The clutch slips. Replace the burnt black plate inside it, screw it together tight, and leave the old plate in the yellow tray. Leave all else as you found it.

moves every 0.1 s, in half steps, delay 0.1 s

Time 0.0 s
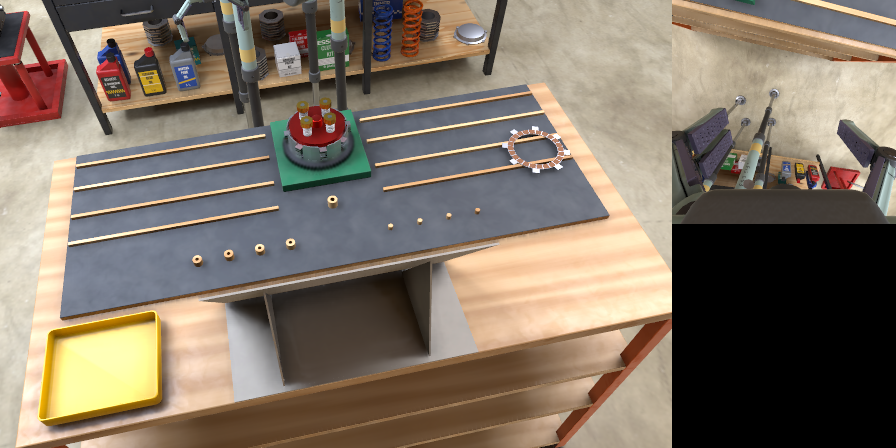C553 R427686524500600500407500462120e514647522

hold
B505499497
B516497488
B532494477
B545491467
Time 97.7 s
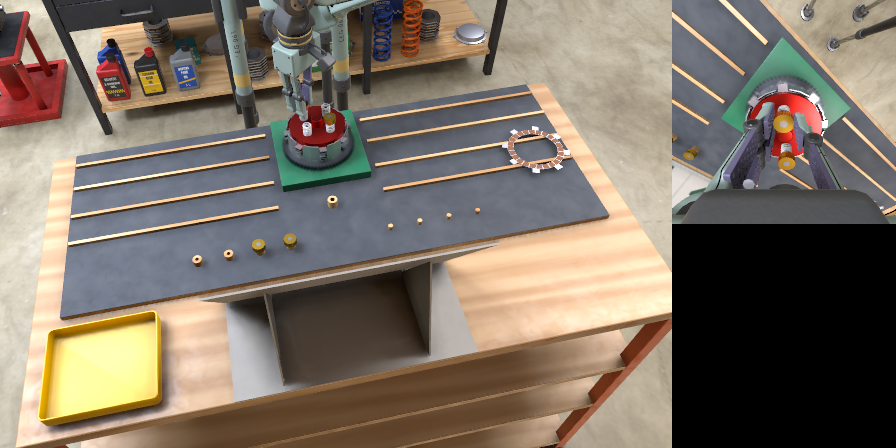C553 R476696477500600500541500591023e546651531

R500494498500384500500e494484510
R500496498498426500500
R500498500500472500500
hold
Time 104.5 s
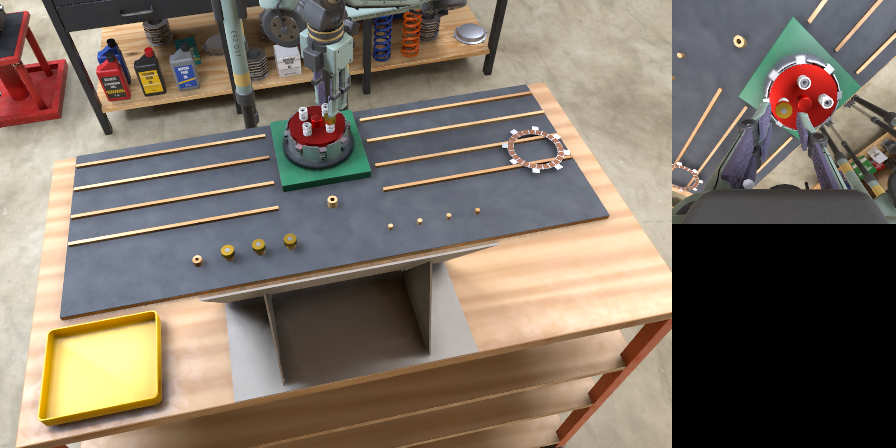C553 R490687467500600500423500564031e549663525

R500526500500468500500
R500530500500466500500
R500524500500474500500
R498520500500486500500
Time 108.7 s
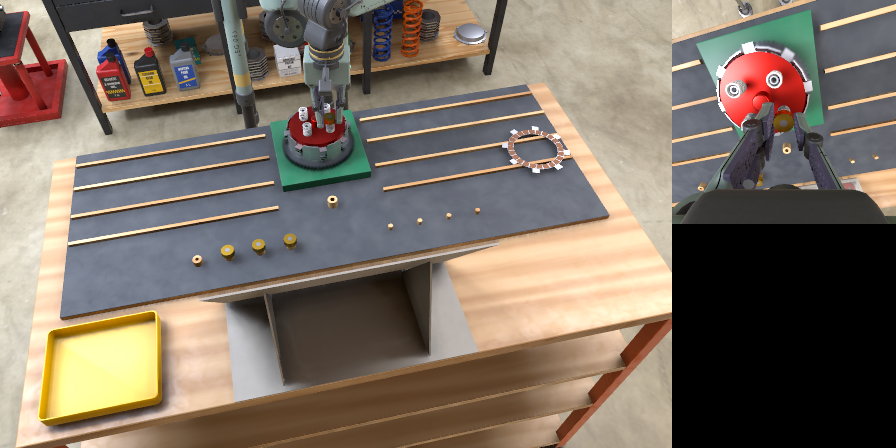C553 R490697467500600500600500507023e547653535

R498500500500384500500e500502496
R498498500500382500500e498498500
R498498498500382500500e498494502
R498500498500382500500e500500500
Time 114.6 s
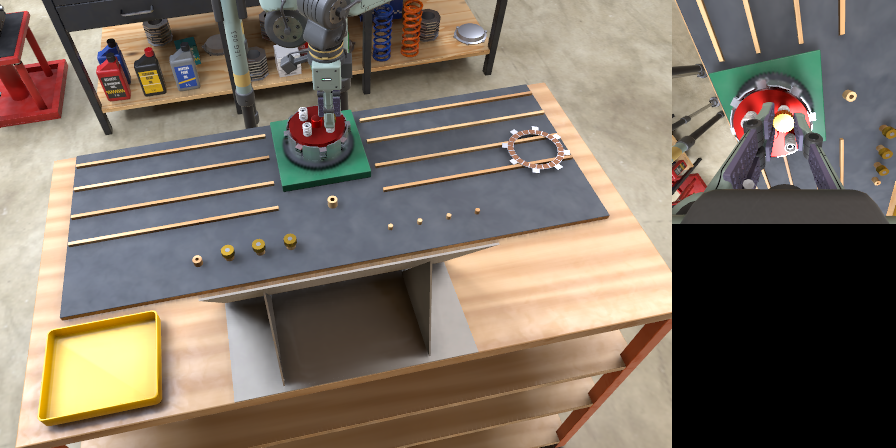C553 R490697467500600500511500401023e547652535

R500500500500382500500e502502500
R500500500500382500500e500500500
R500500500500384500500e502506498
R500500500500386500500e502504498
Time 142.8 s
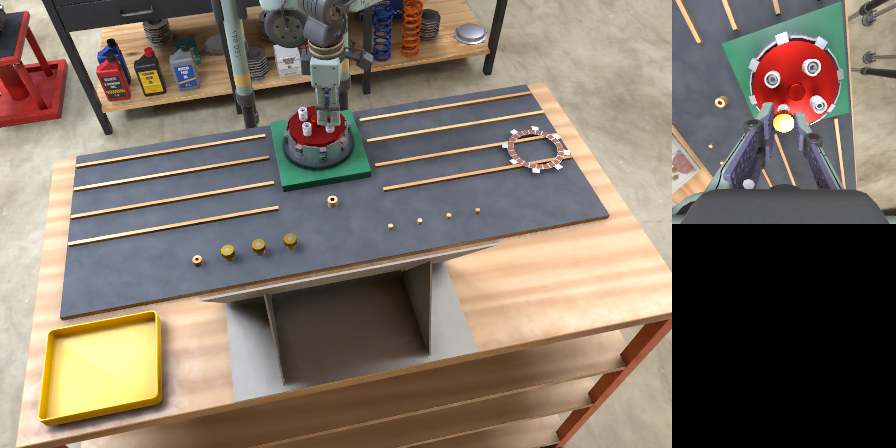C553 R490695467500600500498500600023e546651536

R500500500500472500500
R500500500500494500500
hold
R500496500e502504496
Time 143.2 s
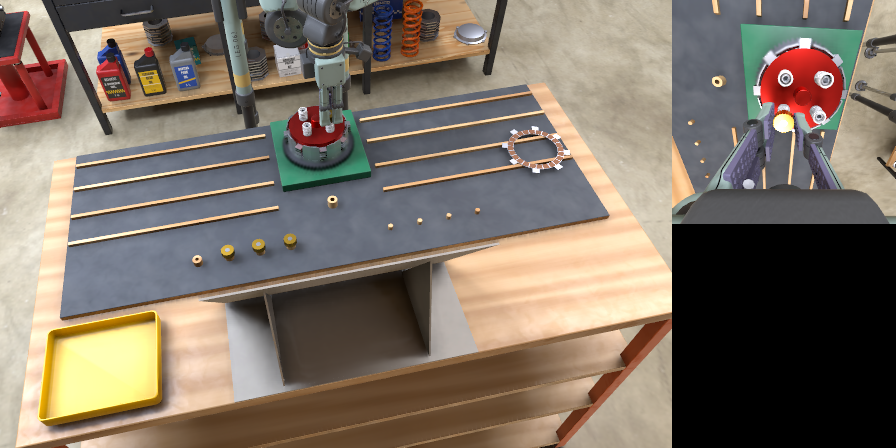C553 R490695467500600500476500597023e546650537

R500482500
R498466498500502500500
R488462488500514500500
R475466473500530500500
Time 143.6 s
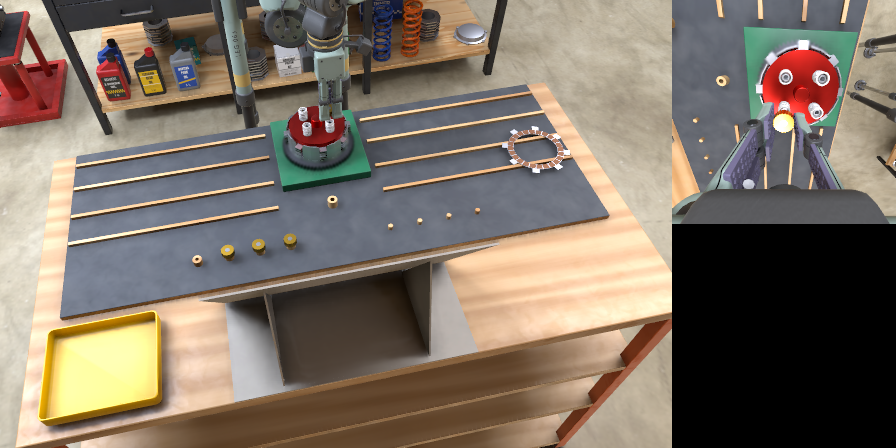C553 R489689466500600500479500598023e545648535

R455480451500558500500
R439496433500578500500e478520388
R426508420500584500500
R424514418500580500500
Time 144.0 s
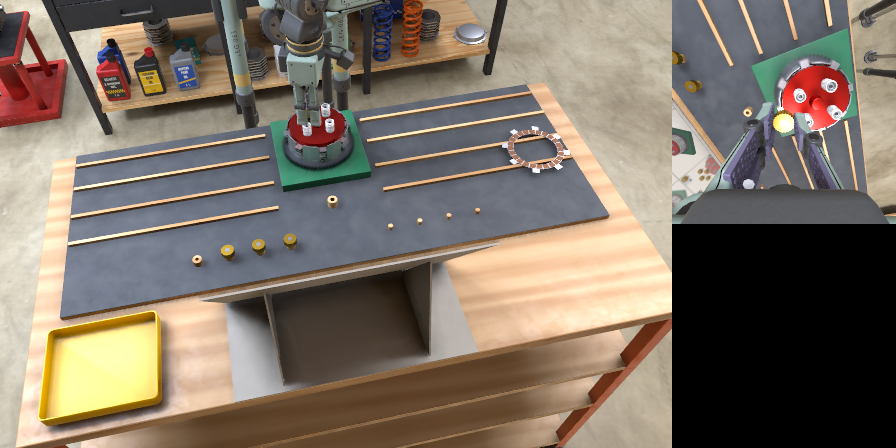C553 R479687456500600501522500598023e542650520

R433516429498582500500
R441518437496590500500
R445522439498596500500
R441524437498598502500
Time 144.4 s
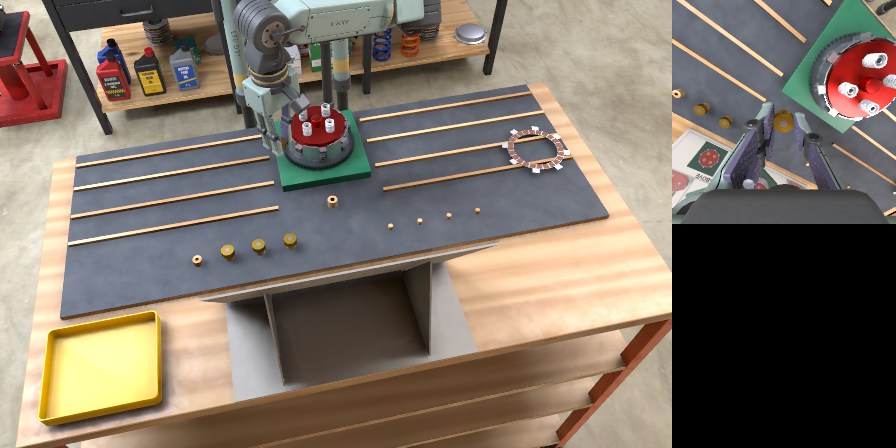C553 R464691440500600501580499560023e531657494

R431530429498602502500e441522427
R426532420498606500500e429516429
R426532418498604500500
R422534414498608502500
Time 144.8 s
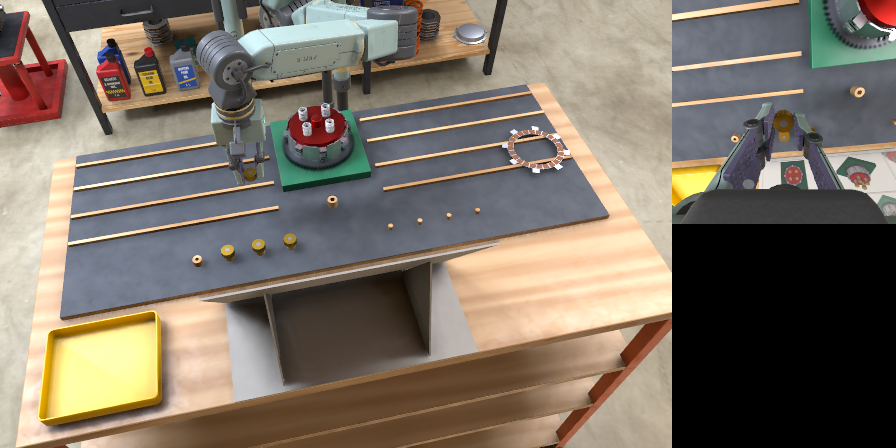C553 R449697424500600501599500488023e516662477

R424534416498606502500e415508446
R424532418496606500500e409502452
R432528425496600500500
R441528435498590502500
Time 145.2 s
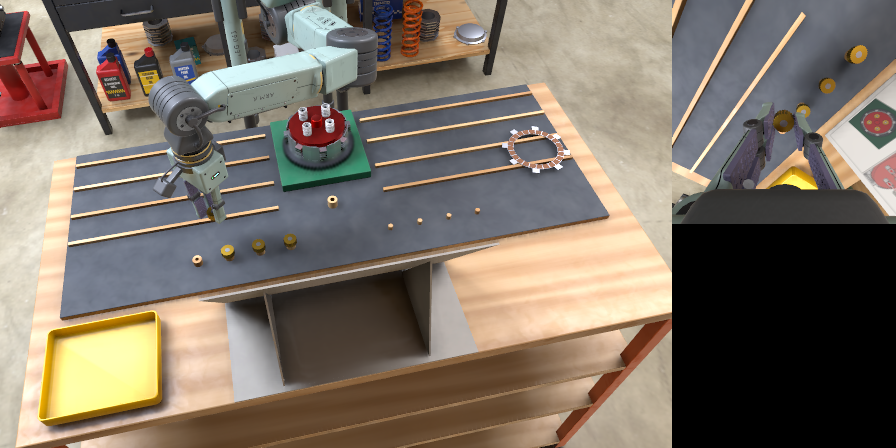C553 R433704407501600501565500424023e497665466

R461526453498562502500
R475524469496538502500
R486532482498518500500
R492542490
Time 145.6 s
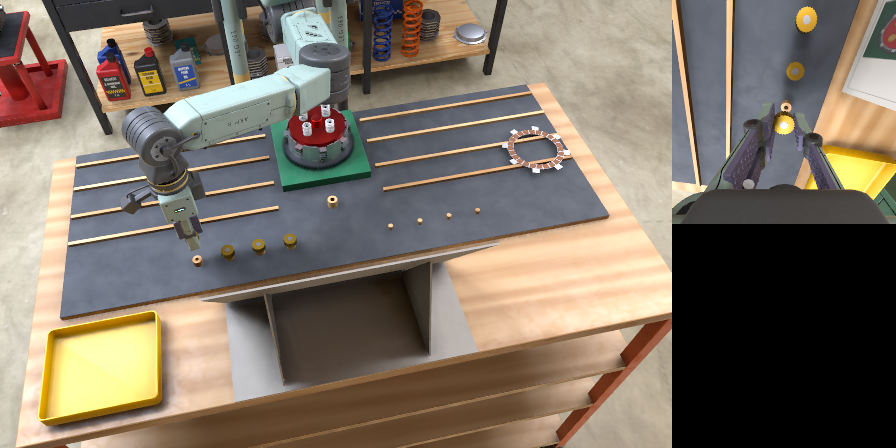C553 R427710400500600500536500407022e488669462

R498542494
R500532498
R502524500
R500522500
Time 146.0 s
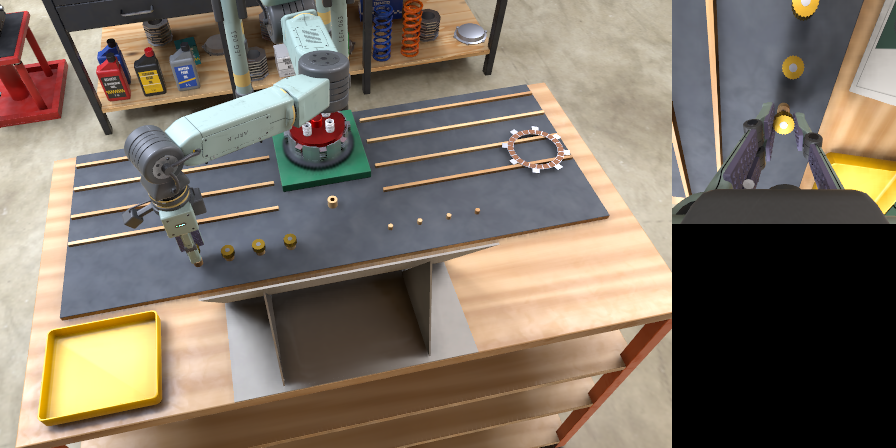C553 R426716399500600500536500407022e488672462

R500520500
R500518500
R500514500
hold
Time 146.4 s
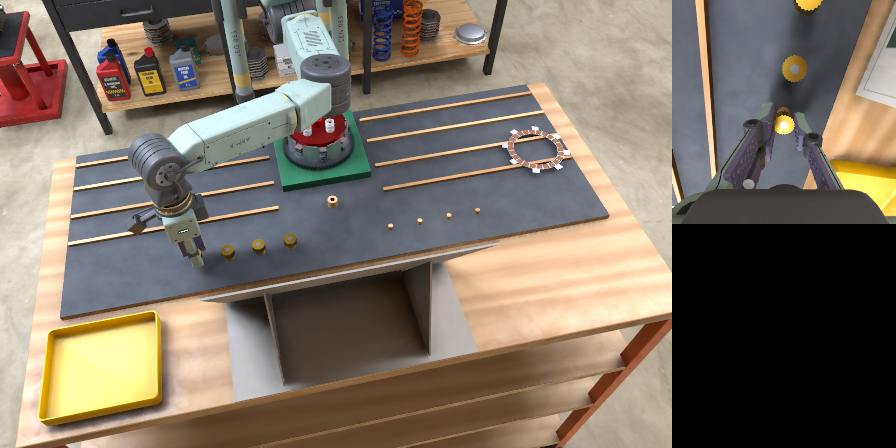C553 R426721399500600500537500407022e489674461

hold
hold
R500498500500500500510
R500500500500500500508
hold
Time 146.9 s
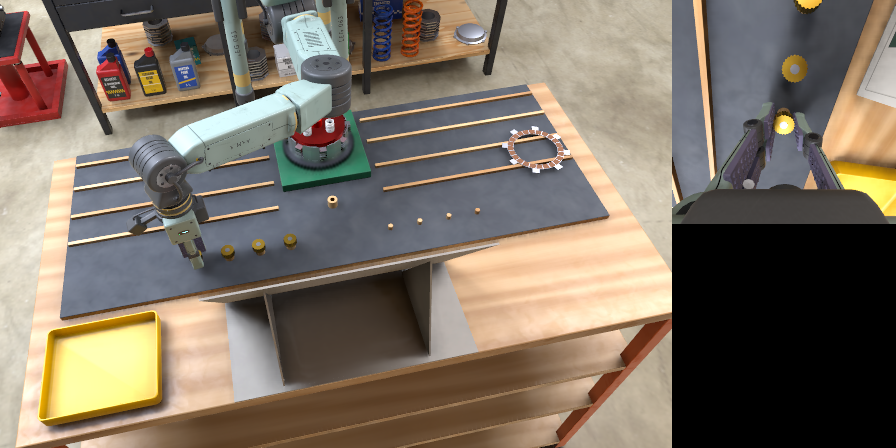C553 R426721399500600500537500407024e489674462

hold
R500490500
R500472500
R506456508500500500496
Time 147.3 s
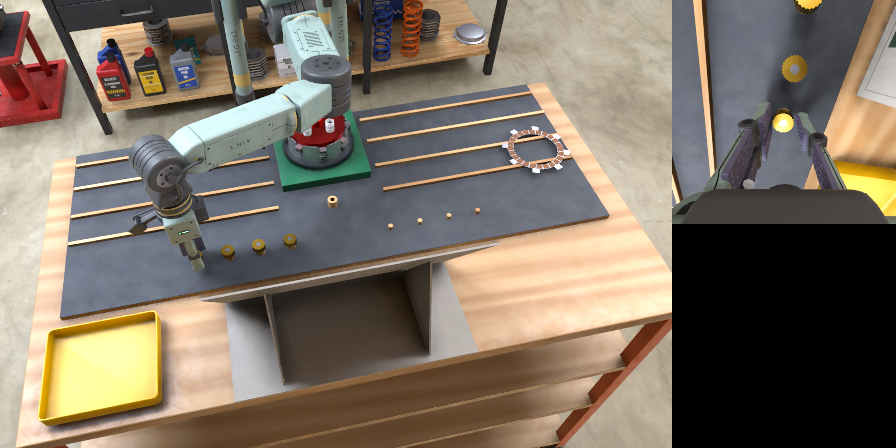C553 R426719399500600500537500407030e489673462

R516450520500498500500
R531454537500492500500
R543464557500486500500
R558468575500482500500
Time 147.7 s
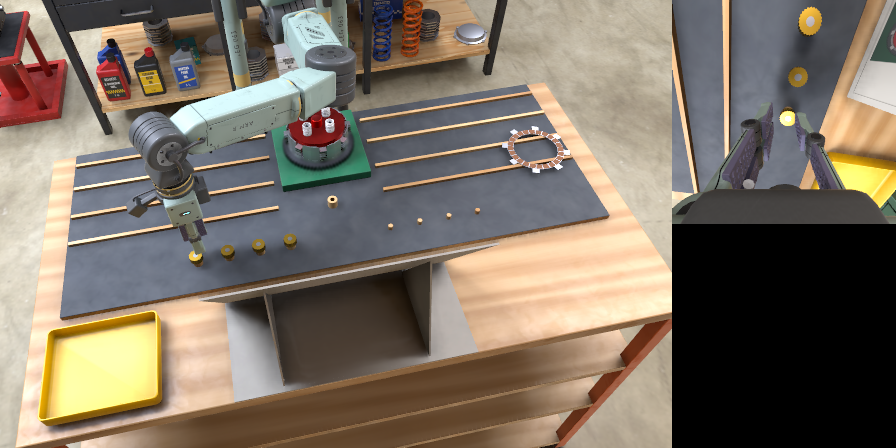C553 R431710405500600500540500408026e497668465

R566470585500480500500
R570468589502480500500
R570468591502480500500
R570468593502480500500e583490564
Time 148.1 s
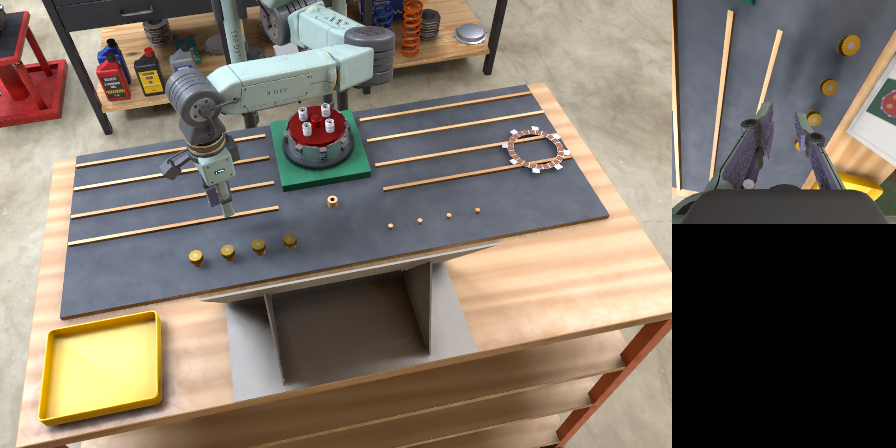C553 R444703422500600499552499415026e516664477

R572468593502478500500
R572468593504476500500
R572470593504474500500
R574474594502474500500e568474599
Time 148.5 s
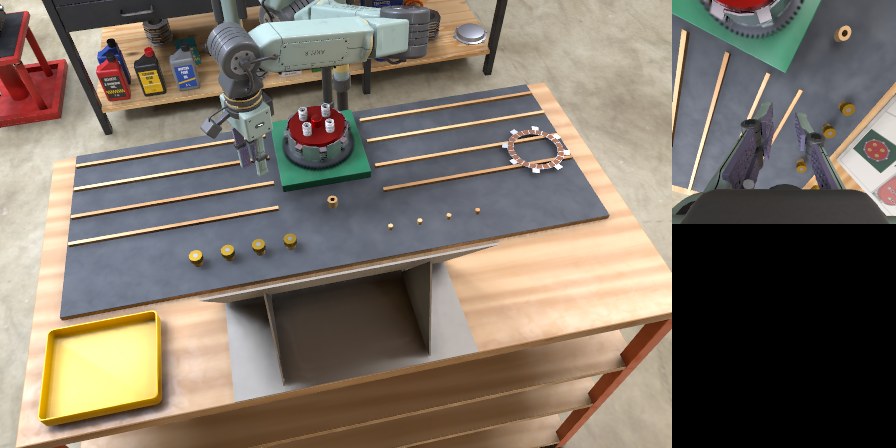C553 R459697442500600499565499424026e532662493

R572480593502480500500e562468611
R572484595502482500500
R574488598504482500500
R572492591504484500500e546510607
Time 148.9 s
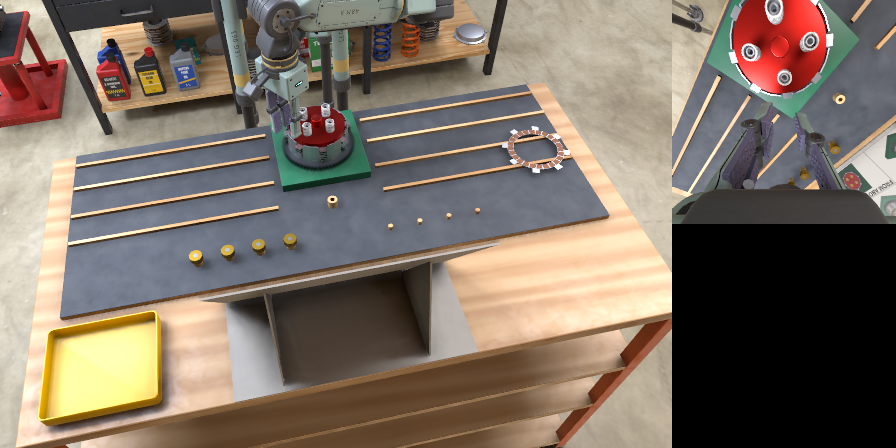C553 R472693459500600499575499434026e542658510

R562494579502484500500e530488615
R549496565502486500500e518486600
R535496547502490500500e511496570
R521500526502494500500
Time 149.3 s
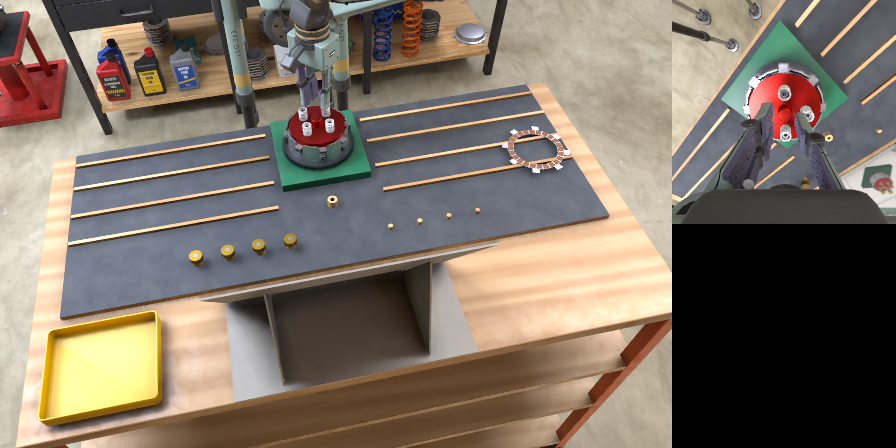C553 R486691477500600499582500443026e550658536

R510500510
hold
hold
hold
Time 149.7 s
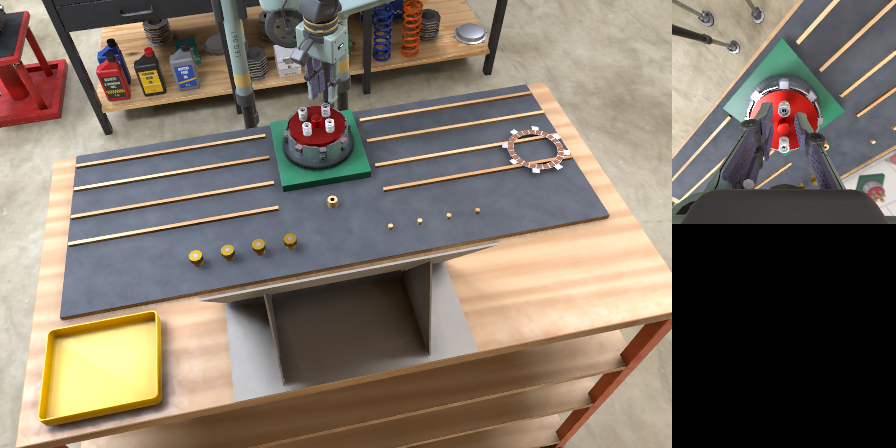C553 R488691479500600500583500445026e550659538

R500512500
R500524500
R500528500
R500524500
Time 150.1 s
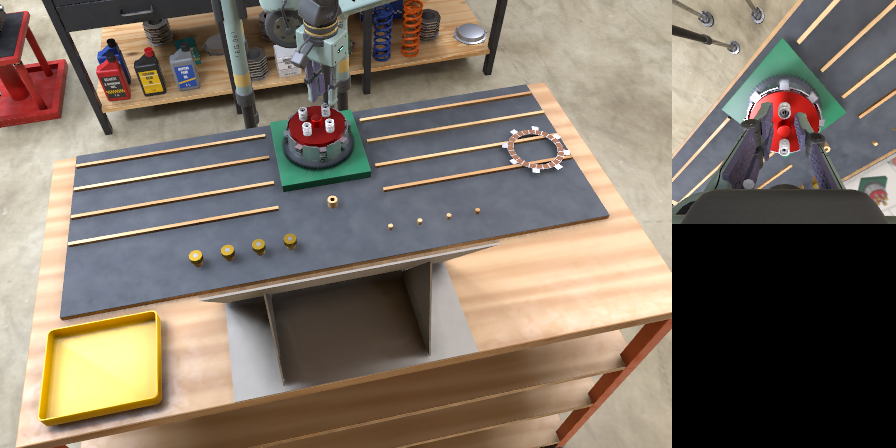C553 R488695479500600500583500445026e551660538

R500522500
R500518498
R500516498
R500514500
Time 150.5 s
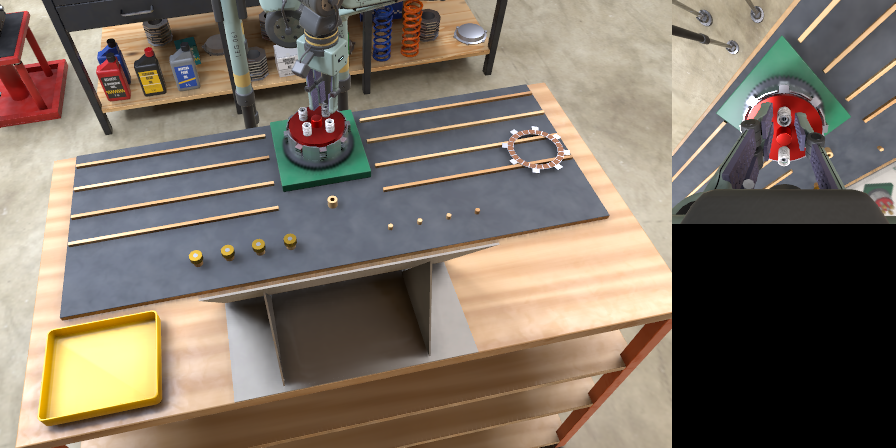C553 R488698479500600500583500445026e551662538

hold
hold
R500500500
R500500500500500500485
hold
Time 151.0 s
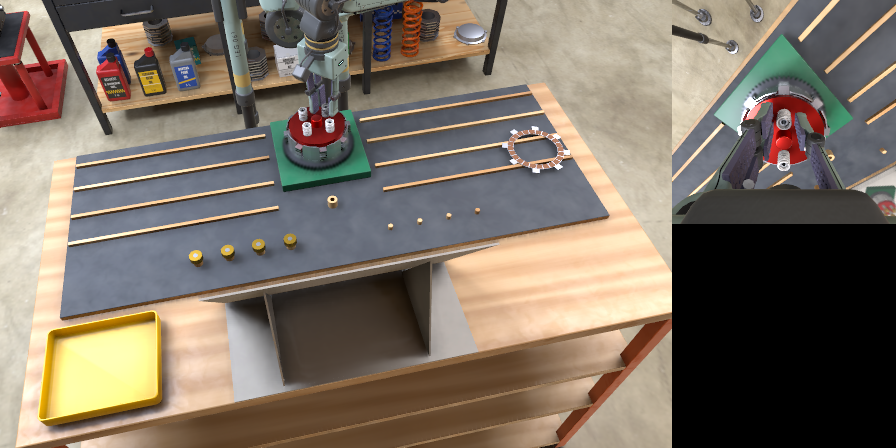C553 R488700479500600500583500445026e552663538

hold
hold
hold
hold
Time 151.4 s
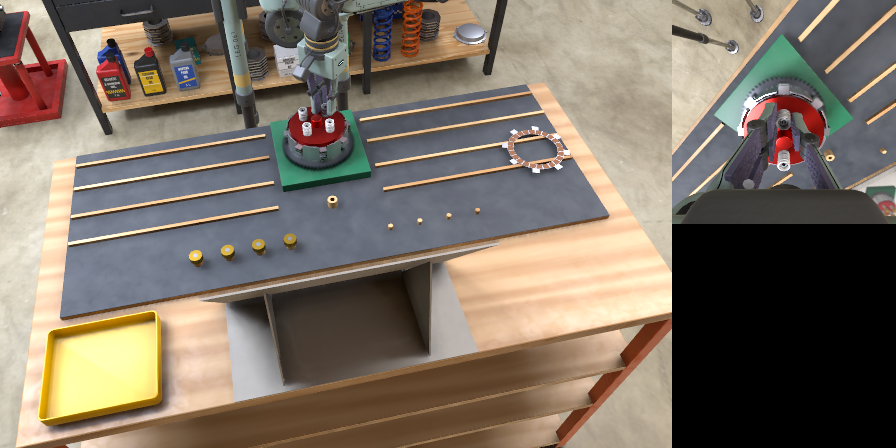C553 R488700479500600500583500445017e552663538

R500500500500500500494
hold
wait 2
R500484500
R500464500
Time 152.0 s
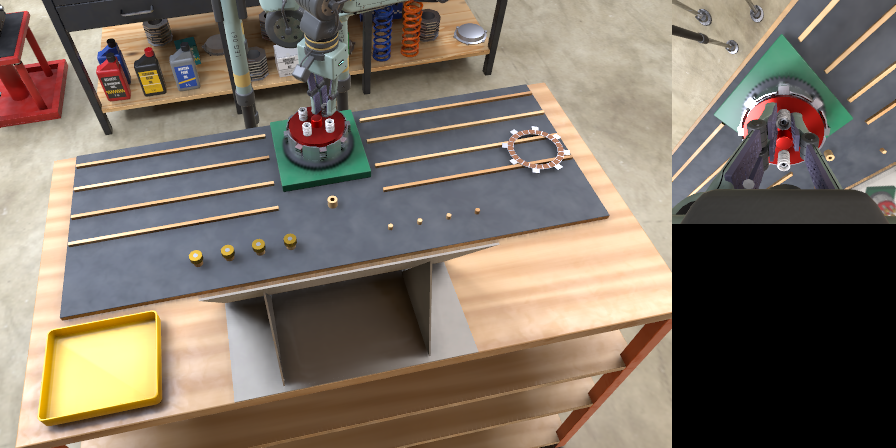C553 R488699479500600500583500445016e552662538

R504448498
R510444492500502500500
R532462479500508500500e496488500
R557484461500516500500e498492510
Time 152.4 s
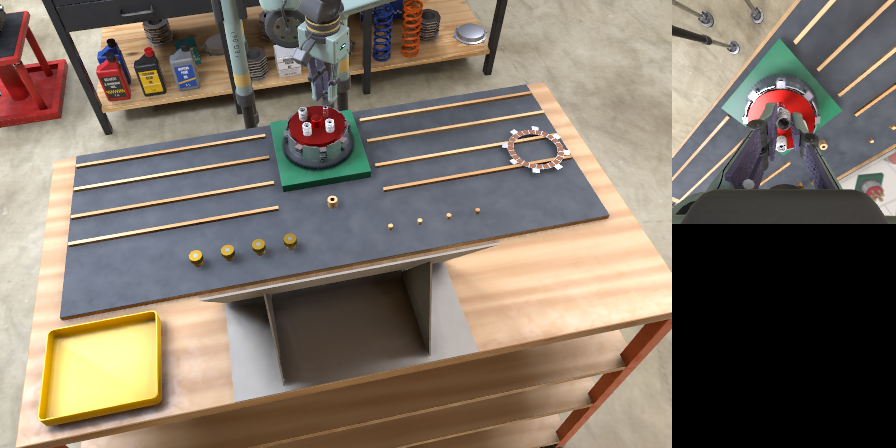C553 R490689477500600500582500443016e550658538

R579504448500520500500e502502510
R591512440500522498500e500498512
R595518436498526498500e502508500
R595520436498530498500e502506494
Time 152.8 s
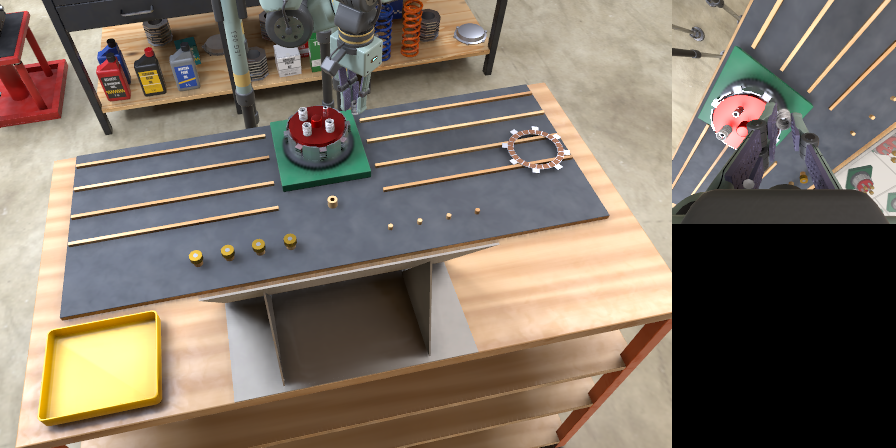C553 R508691465499600501572501430016e551659539

R595524436498532498500e500502490
R595526436498532498500
R593528438498530498500
R595528436498528498500e497504470
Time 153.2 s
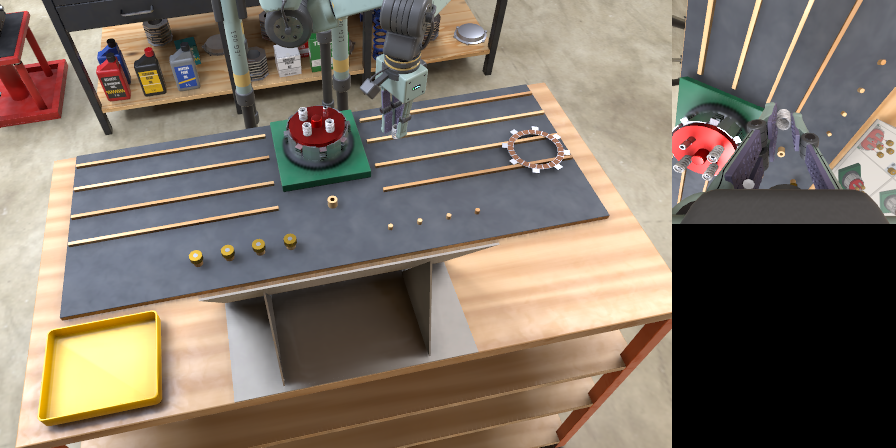C553 R528696452499600500554501416016e551662535

R593528436498528498500e493494468
R595526436498528498500
R595528436498528498500
R593528438498526498500
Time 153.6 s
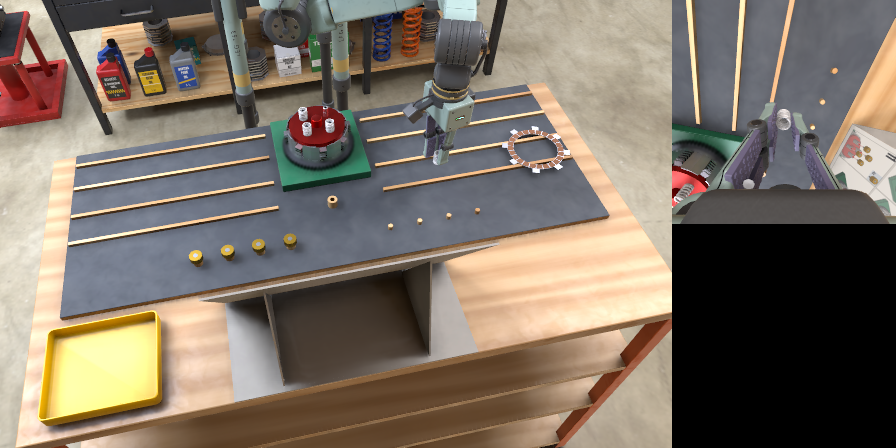C553 R548702439499600501537501407016e550664526

R583524444498524498500
R571522449498522498500
R551516463498516496500
R537510475498512498500
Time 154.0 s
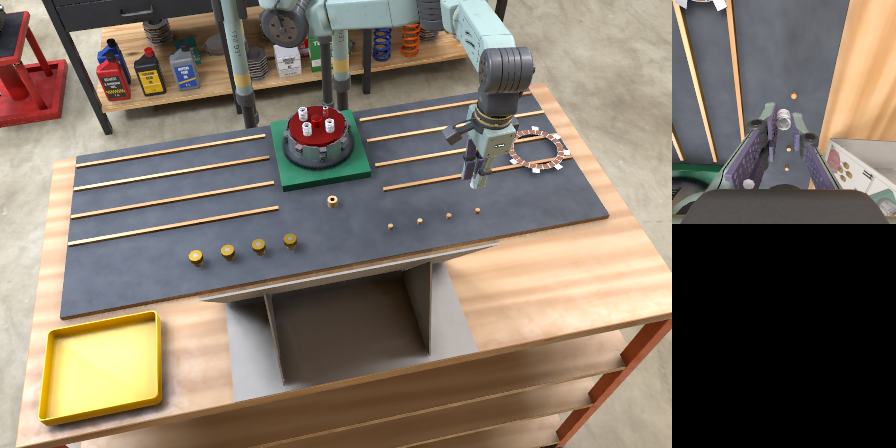C553 R563706429499600500523500403016e547667515

R518504486500506498500
hold
hold
hold
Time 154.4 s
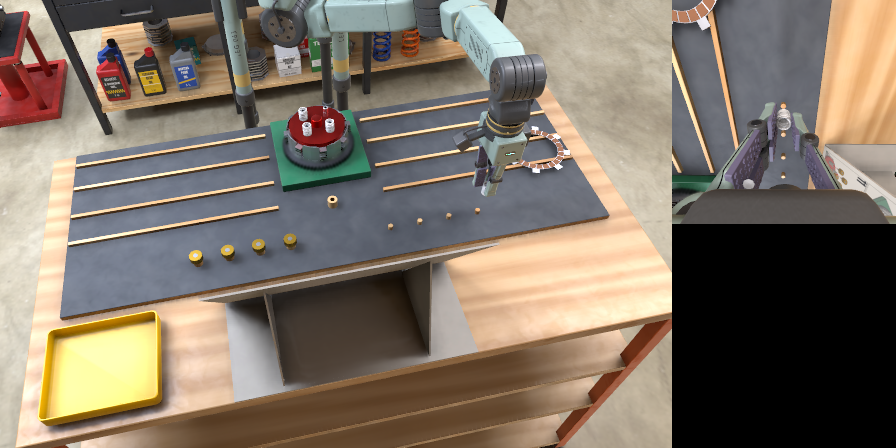C553 R565706427500600500520500402016e547668513

R496514500
R492528500
R492540500
R492542498
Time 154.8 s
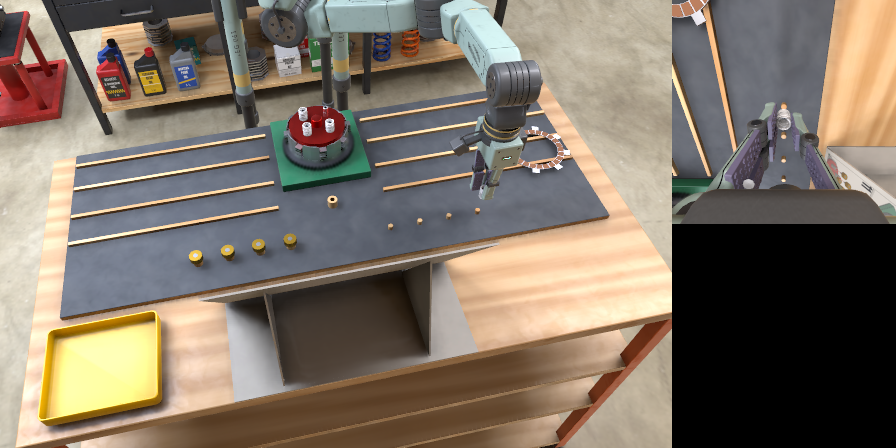C553 R564711427500600500520500402016e548670514

R496538500
R498534500
R500526500
R500518500
